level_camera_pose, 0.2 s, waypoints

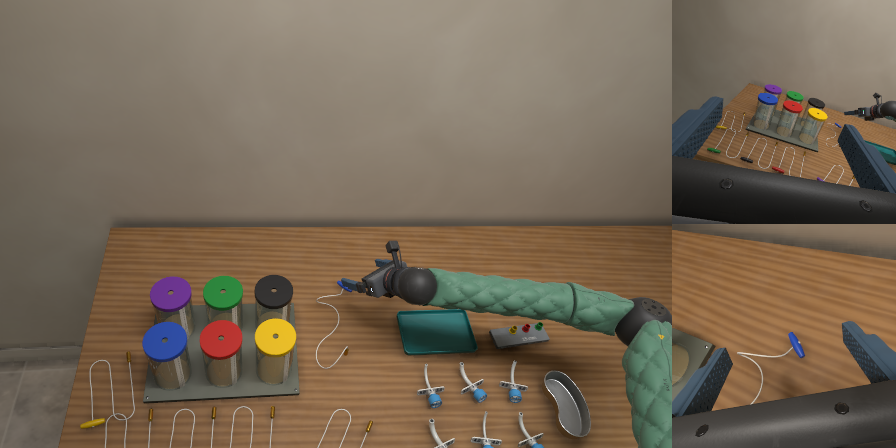R 194 1076 837, -48 62 61, 79 0 62, 105. L -108 793 40, -23 7 97, 97 -4 23, 110. Camera 1215, 8 73 68, 99 -11 0
R549769459452562561579500562105 L473698260477507597597496523110

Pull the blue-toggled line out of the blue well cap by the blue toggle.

R550765457452562561579500562110
